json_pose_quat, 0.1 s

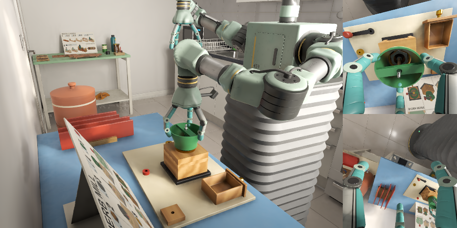R 314 -323 376, 0 0 -100, 0 100 0, 142, tips 0 -82 147, 71 41 147, -71 41 147. L 488 118 161, 0 0 -100, -43 90 0, 96, tips 0 57 147, 49 -28 147, -48 -27 147. Base. Camera 794 777 513, -33 -86 -38, -93 36 0
{"right": {"position": [0.314, -0.323, 0.376], "rotation": [0.001, 0.000, -1.000, 0.000], "gripper": 0.142, "thumb": [0.000, -0.082, 0.147], "index": [0.071, 0.041, 0.147], "middle": [-0.071, 0.041, 0.147]}, "left": {"position": [0.488, 0.118, 0.161], "rotation": [0.002, 0.220, -0.976, 0.001], "gripper": 0.096, "thumb": [0.000, 0.057, 0.147], "index": [0.049, -0.028, 0.147], "middle": [-0.048, -0.027, 0.147]}, "base": [0.000, 0.000, 0.000]}

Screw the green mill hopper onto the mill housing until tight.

{"left": {"position": [0.488, 0.117, 0.161], "gripper": 0.081, "thumb": [0.000, 0.039, 0.146], "index": [0.021, -0.013, 0.143], "middle": [-0.021, -0.012, 0.143]}}
